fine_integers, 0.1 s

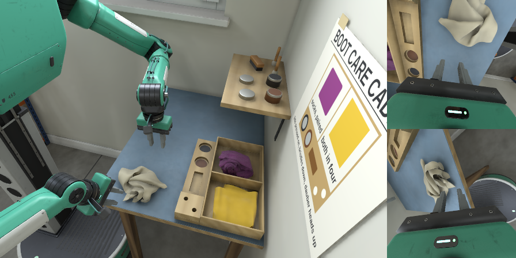R 374 -96 50, 25 50 -83, -21 -81 -55, 28. L 445 105 127, 5 0 -100, -100 -1 -5, 34. Base. Camera 671 -447 731, -13 74 -66, 97 23 7
37428,-9648,5050,-25404,3665,-2414,2835,44506,10471,12707,-21998,21887,-601,3415,0,0,0

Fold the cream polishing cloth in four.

37628,-9348,5308,-26517,2803,-2285,2835,44436,10739,12724,-22037,21930,-468,3415,0,0,1
